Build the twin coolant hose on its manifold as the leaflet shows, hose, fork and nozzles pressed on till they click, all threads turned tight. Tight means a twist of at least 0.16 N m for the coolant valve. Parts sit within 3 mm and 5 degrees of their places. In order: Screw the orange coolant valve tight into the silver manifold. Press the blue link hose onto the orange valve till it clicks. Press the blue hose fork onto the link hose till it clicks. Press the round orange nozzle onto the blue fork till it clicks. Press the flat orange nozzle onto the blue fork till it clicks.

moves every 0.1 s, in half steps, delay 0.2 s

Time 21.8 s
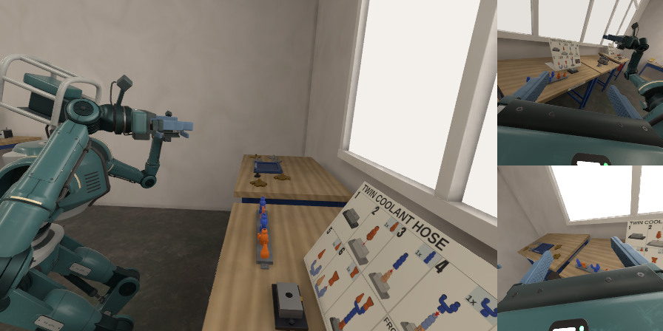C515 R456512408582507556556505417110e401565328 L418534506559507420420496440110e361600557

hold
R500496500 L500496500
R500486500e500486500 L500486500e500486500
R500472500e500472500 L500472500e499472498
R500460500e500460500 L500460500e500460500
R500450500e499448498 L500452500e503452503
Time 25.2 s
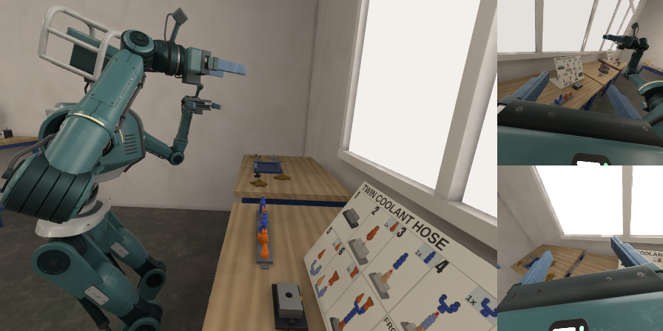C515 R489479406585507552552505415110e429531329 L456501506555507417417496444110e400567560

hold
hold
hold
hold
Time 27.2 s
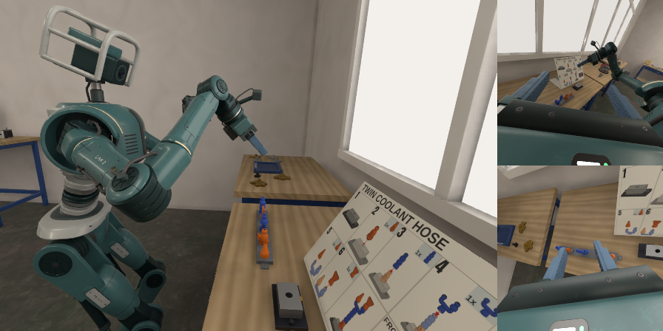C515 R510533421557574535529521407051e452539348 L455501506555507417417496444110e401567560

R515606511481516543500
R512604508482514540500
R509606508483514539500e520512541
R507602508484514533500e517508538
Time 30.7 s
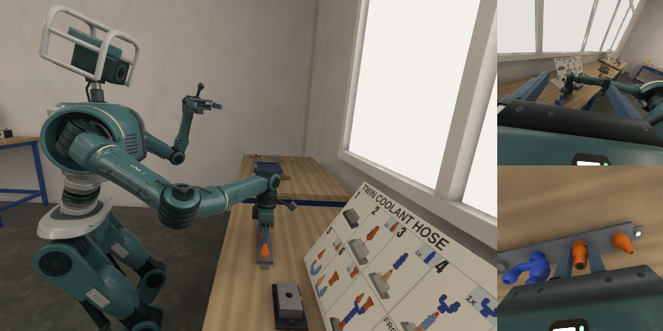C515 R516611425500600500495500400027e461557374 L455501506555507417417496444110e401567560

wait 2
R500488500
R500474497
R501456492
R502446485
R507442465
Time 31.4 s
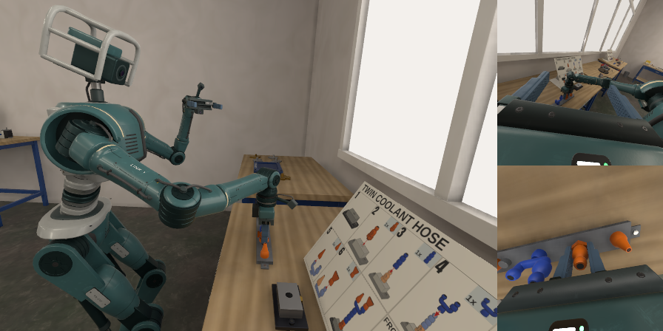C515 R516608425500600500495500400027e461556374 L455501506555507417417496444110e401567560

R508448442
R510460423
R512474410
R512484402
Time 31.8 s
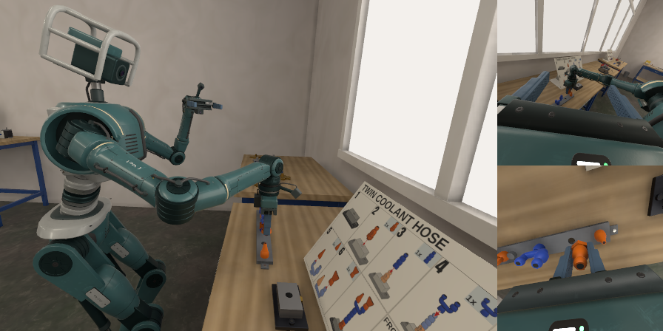C515 R517596417500600500495500400027e461551368 L455501507555507417417496444110e401567560

R512494402
R514500400
R514506400500498500500
R512510404
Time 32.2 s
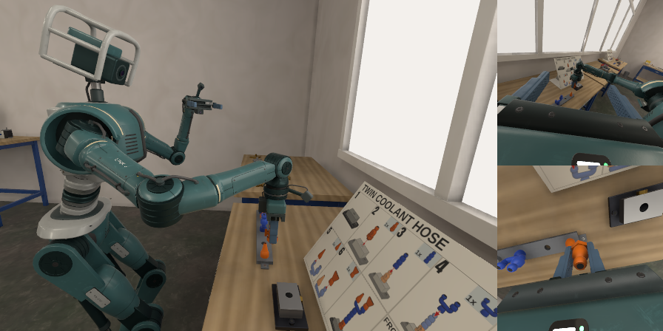C515 R520592396500600500495500400027e457547357 L455501506555507417417496444110e401567560

R512512407
R511512421
R509514434
R506512452
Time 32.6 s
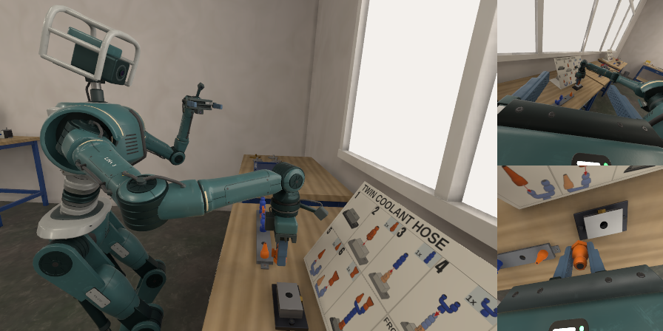C515 R522594375500600500496500400027e452545350 L455501506555507417417496444110e401567560

R505510469
R502504485
hold
R500500500
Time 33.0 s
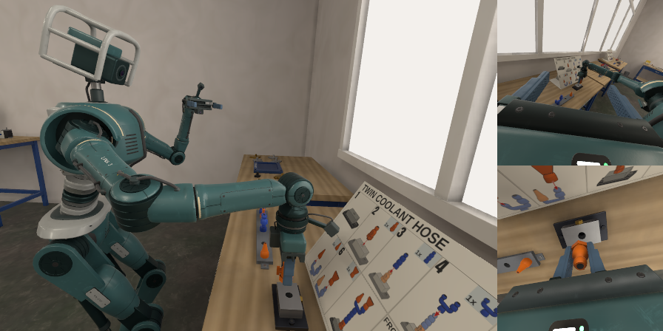C515 R524596364500600500496500400027e451544348 L455501506555507417417496444110e401567560

hold
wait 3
R504504499500502500500
R507510499500504500500
R510514499500504500500
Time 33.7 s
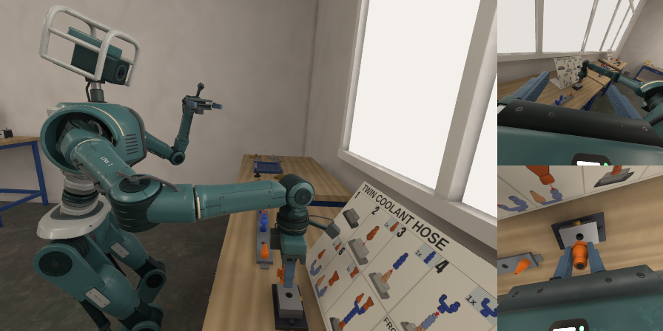C515 R524597363500600500496500400027e451544348 L455501506555507417417496444110e401567560

R508516501500506500500
R504516499500506500500
R502518499500504500500
R500518500
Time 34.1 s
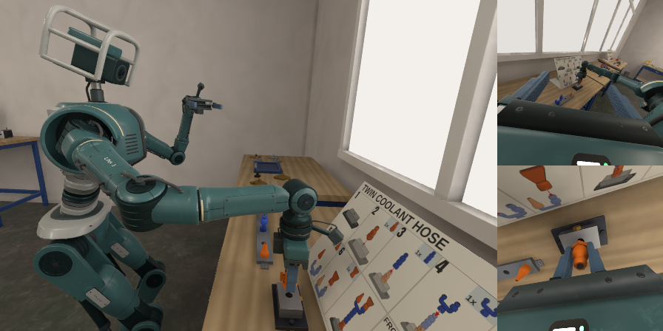C515 R526599363500600500492500400027e452545350 L455501506555507417417496444110e401567560

R501518502
R500514500
R500510500
hold
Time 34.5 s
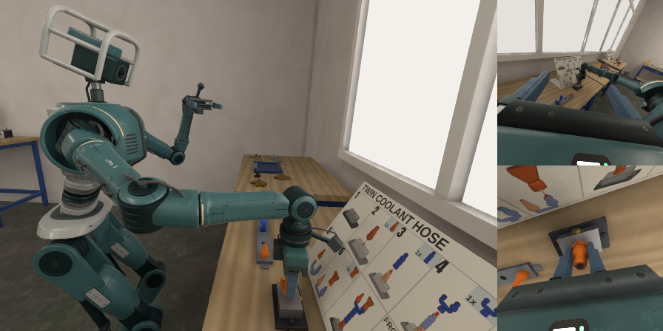C515 R526604363500600500491500400027e452546351 L455501506555507417417496444110e401567560

R500510500
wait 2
R500504500500516500500
R500502500500536500500
R500500500500564500500
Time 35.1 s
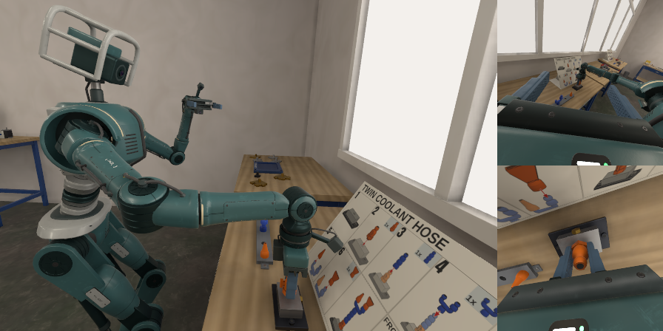C515 R526604363500600500491500400027e452546351 L455501507555507417417496444110e401567560

R500500500500590500500
R500500500500600500500
R500500500500604500500
R500500500500602500500
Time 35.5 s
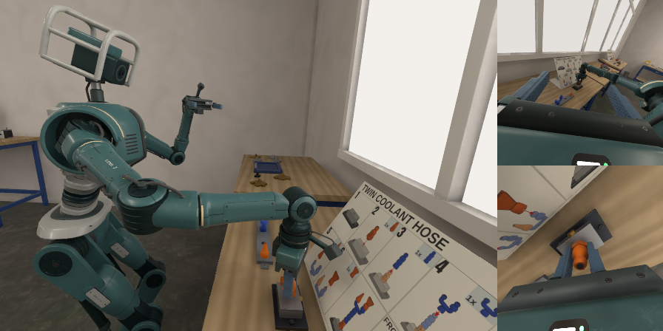C515 R526604363500600500456500410027e452547351 L455501506555507417417496444110e401567560

R500500500498604501500
R500500500498604501500
R500500500498604501500
R500500500498602501500
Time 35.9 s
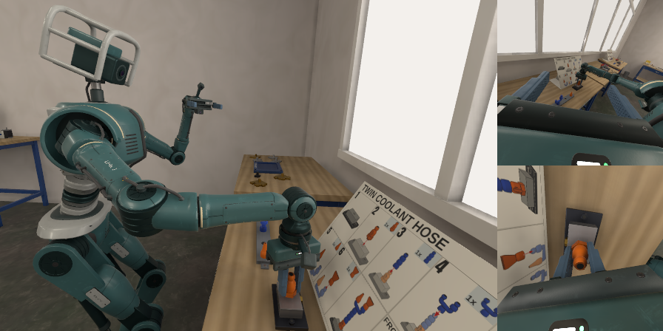C515 R526604363500600500403500477027e452548351 L455501506555507417417496444110e401567560

R501500502498602501500e502514509
R501500502498604501500
R501500502500596503500
R500500500500558503500
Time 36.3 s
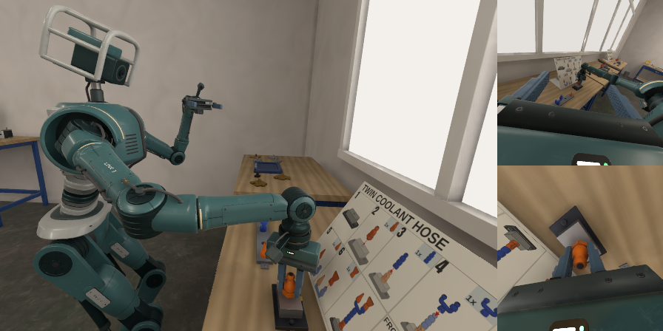C515 R526604363501600500414500552027e452550352 L455501506555507417417496444110e401567560

R500500500500522500500
hold
hold
R503500500500500500510
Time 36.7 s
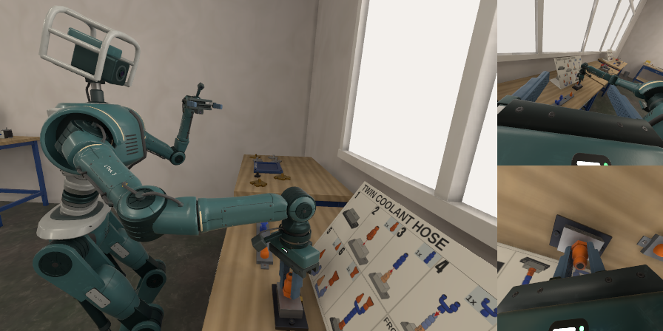C515 R526604363501600500447500585027e451551352 L455501506555507417417496444110e402567560

hold
hold
hold
R498496501
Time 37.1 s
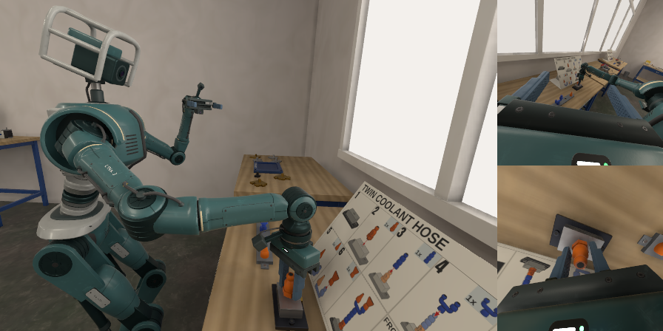C515 R526604363500600500447500585037e452551353 L455501507555507417417496444110e402567560

R497480500500496500500
R499462498500490500500
R502458499500480500500
R500466500500464500490
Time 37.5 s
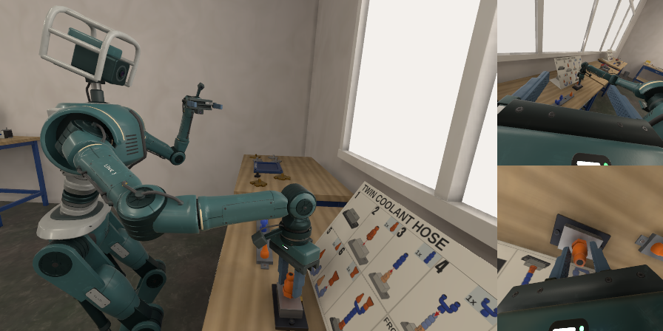C515 R526602363500600500446500584037e452551352 L456501506555507417417496444110e402567560

R500482500500434500500
R500494500500404500500
R500500500500392500500
R500500500500392500500
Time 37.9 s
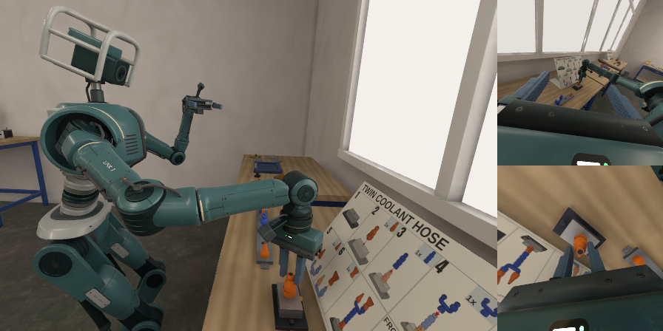C515 R526595363500600500417500556027e452548351 L455501506555507417417496444110e402567560

R500500500500392500500
R500500500500390500500
R500500500500390500500
R500500500500392500500
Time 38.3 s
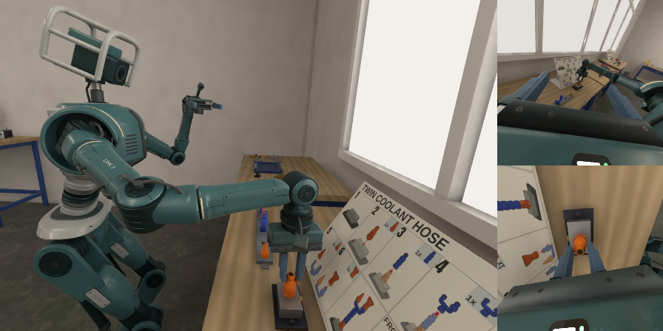C515 R526595363500600500403500477027e452546351 L455501506555507417417496444110e402567560

R500500500502390499500
R500500500502390499500
R500500500500392500500
R500500500500390500500
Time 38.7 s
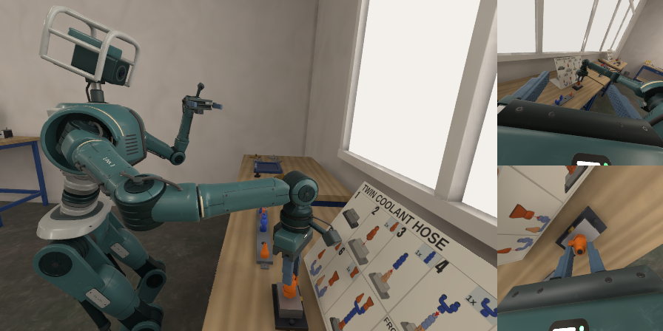C515 R526595363500600500451500413027e452544350 L455501506555507417417496444110e402567560

R500500500500390500500
R500500500500390500500
R500500500502392499500
R500500500502390499500
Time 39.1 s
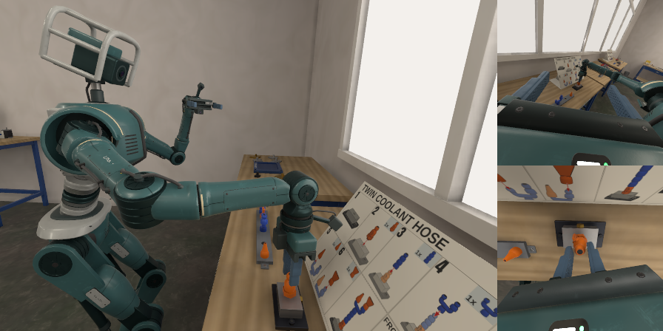C515 R526595363500600500531500405027e452543350 L455501506555507417417496444110e402567560

R500500500500390500500
R501500502500390500500
R500500500500392500500
R500500500500392500500
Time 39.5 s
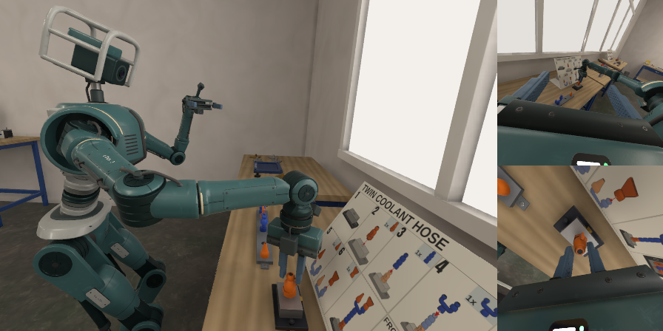C515 R526595363500600500591500459027e452542349 L455501506555507417417496444110e402567560

R500500500500392500500
R500500500501390502500
R500500500501390502500
R500500500500390500500
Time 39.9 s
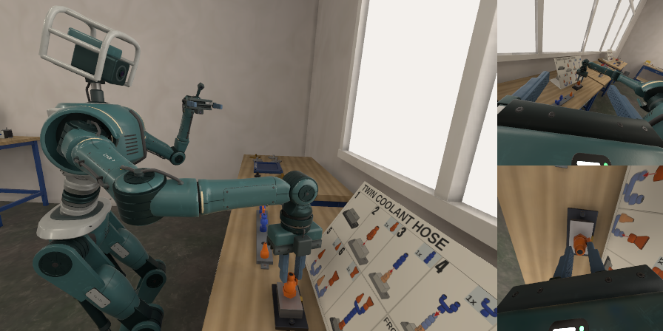C515 R526595363500600500592500539027e452541349 L455501506555507417417496444110e402567560

R500500500502390499500
R500498500502398499500
R500500500500438500500
R500500500500478500500
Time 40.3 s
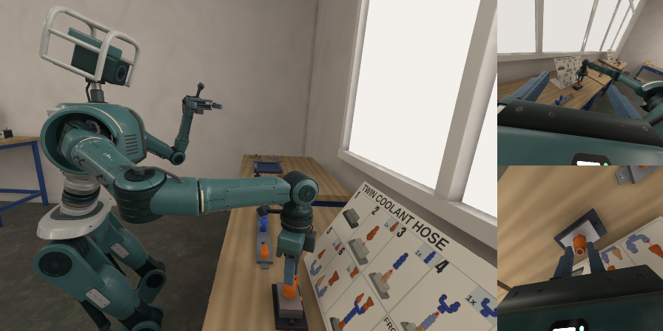C515 R526595363500600500533500594027e452540349 L455501506555507417417496444110e402567560

hold
R500500500500500500473
hold
hold
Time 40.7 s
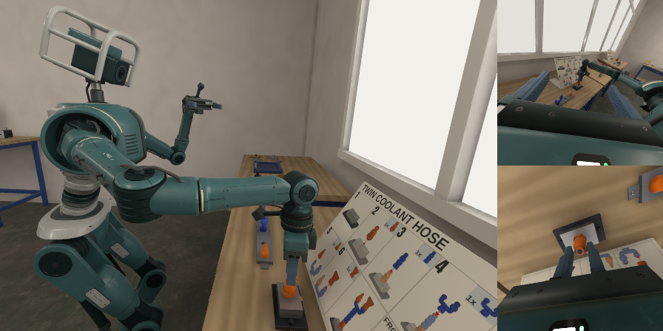C515 R526595363500600500515500599025e452540349 L455501506555507417417496444110e402567560

hold
R500500500500508500500
R500500500498546501500
R500500500498588501500
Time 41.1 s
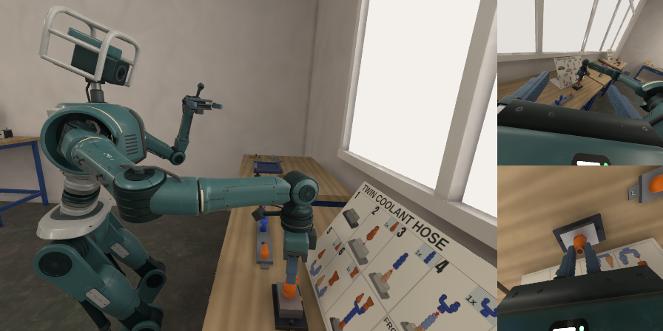C515 R526595363500600500516500599018e452540349 L455501506555507417417496444110e402567560

R500500500500606500500
R500500500498608501500
R500500500498608501500
R500500500498610501500
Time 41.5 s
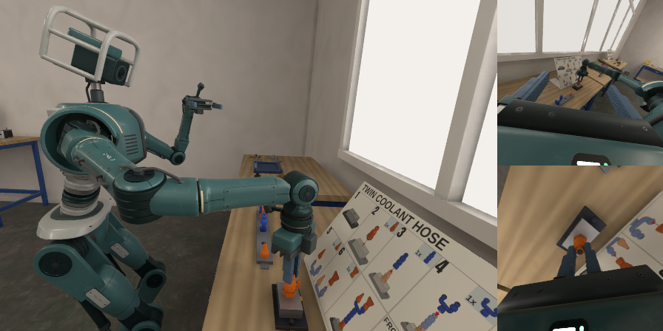C515 R526595363500600500572500569018e452540349 L455501506555507417417496444110e402567560

R500500500498610501500
R500500500498610501500
R500500500498610501500
R500500500498610501500
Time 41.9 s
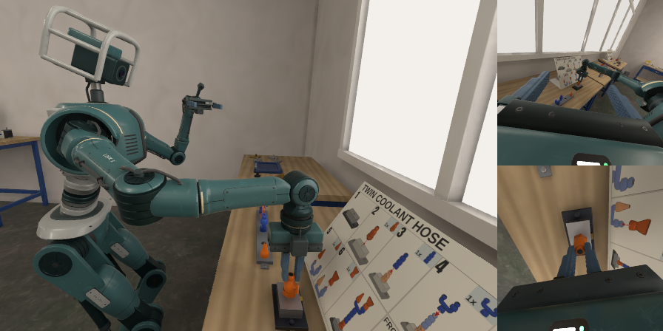C515 R526595363500600500600500505018e452541349 L455501506555507417417496444110e402567560

R500500500500610500500
R500500500500610500500
R500500500500610500500
R500500500500610500500
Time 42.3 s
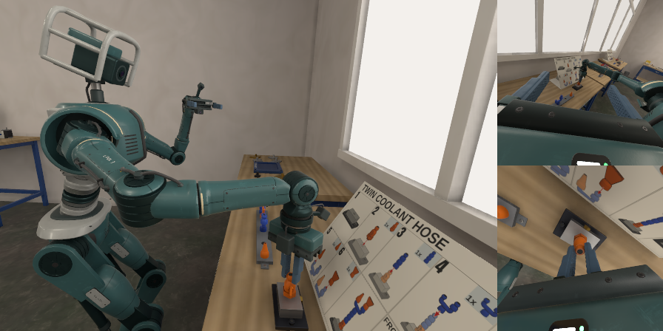C515 R526595363500600500563500422018e452542349 L455501506555507417417496444110e402567560

R500500500498610501500
R500500500498610501500
R500500500500610500500
R500500500500608500500
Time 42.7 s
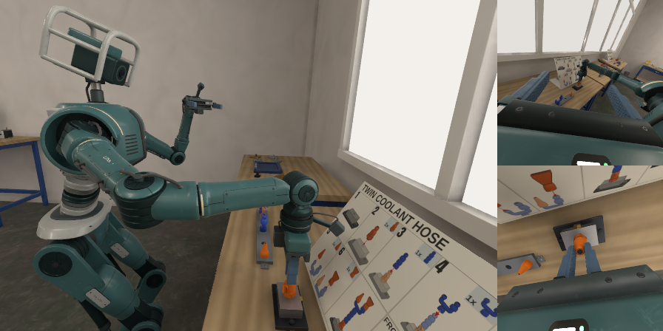C515 R526595363500600500485500401018e452543350 L455501506555507417417496444110e402567560

R500500500498610501500
R500500500498610501500
R500500500498610501500
R500500500498610501500e501512507
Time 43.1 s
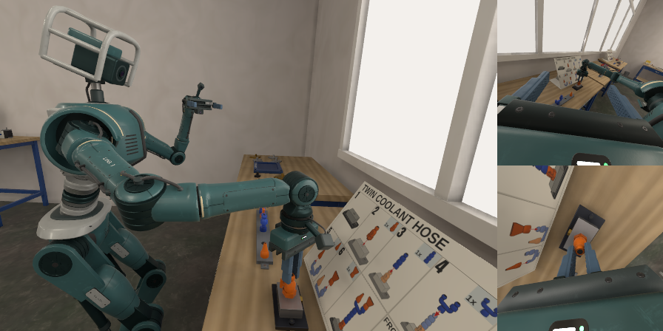C515 R526595363500600500417500445018e452544350 L455501506555507417417496444110e402567560

R500500500498608501500
R500500500498610501500
R500500500500610500500
R500500500501602502500
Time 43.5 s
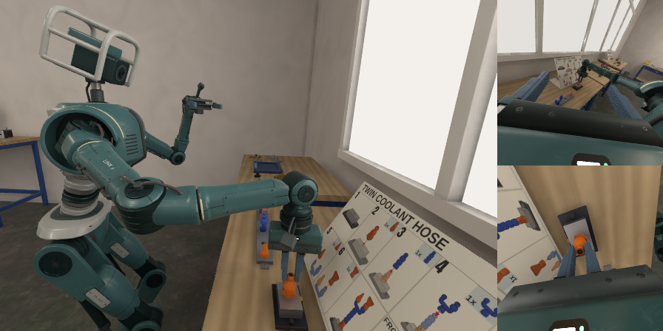C515 R526595363500600500401500513018e452546351 L455501506555507417417496444110e402567560

R500500500501562502500
R500500500500522500500
R500500500500504500500
hold
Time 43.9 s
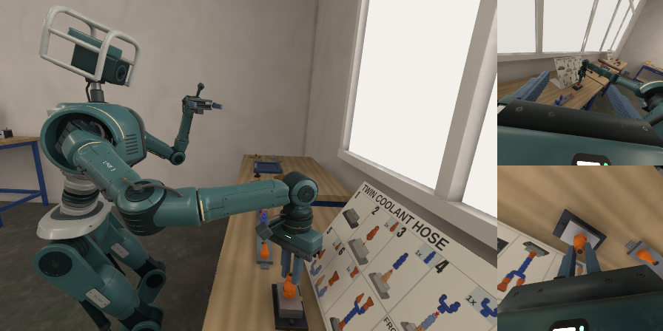C515 R526595363500600500432500574018e452548351 L455501506555507417417496444110e402567560

R500500500500500500510
R500500500500500500509
hold
hold
R500500500500492500500
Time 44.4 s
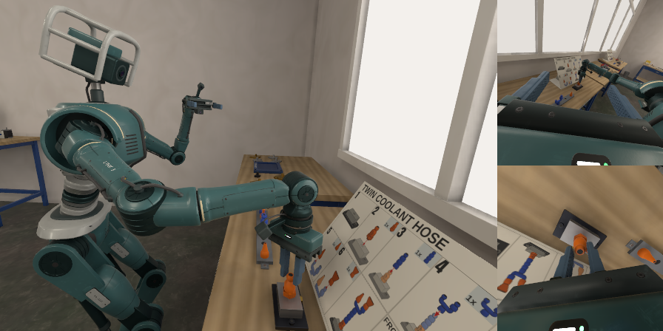C515 R526595363500600500433500574027e452548351 L455501506555507417417496444110e402567560

R500500500500454500500
R500500500500414500500
R500500500500394500500
R500500500500390500500
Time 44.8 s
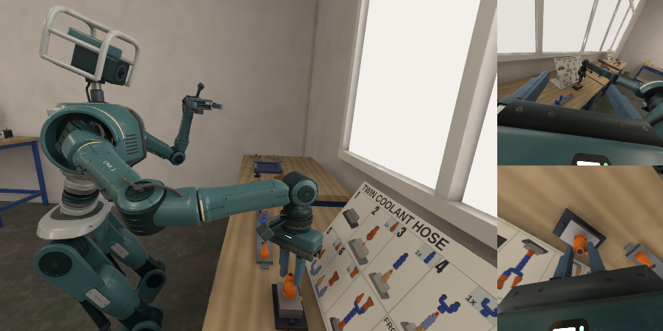C515 R526595363500600500423500563027e452547351 L455501506555507417417496444110e402567560

R500500500500392500500
R502500499502390499500
R500500500502392499500
R500500500500390500500
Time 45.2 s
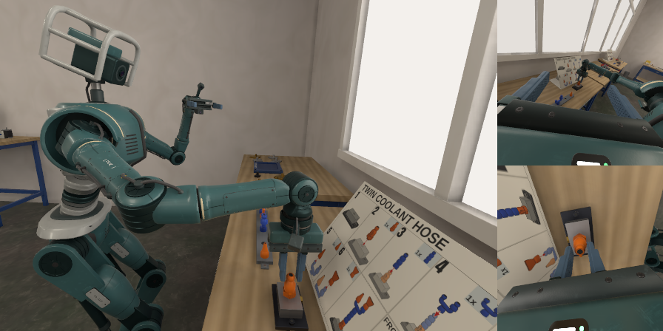C515 R526595363500600500401500487027e452546351 L455501506555507417417496444110e402567560

R500500500500390500500
R500500500500390500500
R500500500500392500500
R500500500500390500500
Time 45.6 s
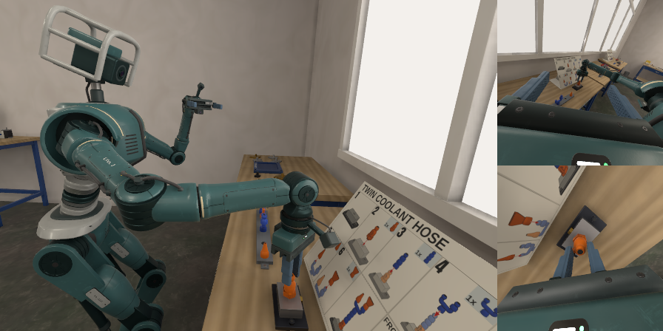C515 R526595363500600500434500425027e452544350 L455501506555507417417496444110e402567560

R500500500502390499500
R500500500502392499500
R500498500500390500500
R500498500500390500500
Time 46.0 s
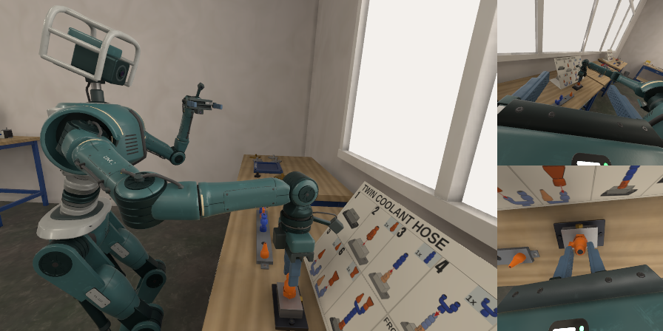C515 R526595363500600500521500402027e452543350 L455501507555507417417496444110e402567560

R500500500500390500500
R500502500500390500500
R500500500501390502500
R500500500501390502500
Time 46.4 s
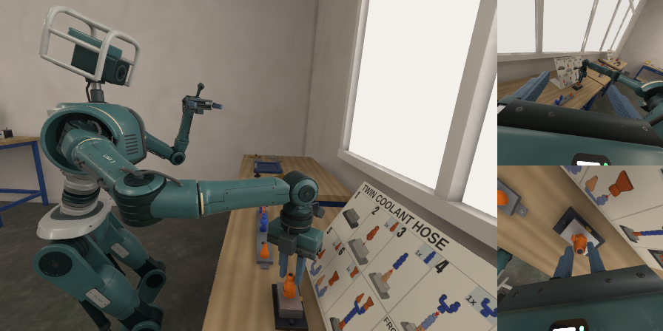C515 R526595363500600500586500450027e452542349 L455501506555507417417496444110e402567560

R500500500502392499500
R500500500502390499500
R500500500500390500500
R500500500500390500500
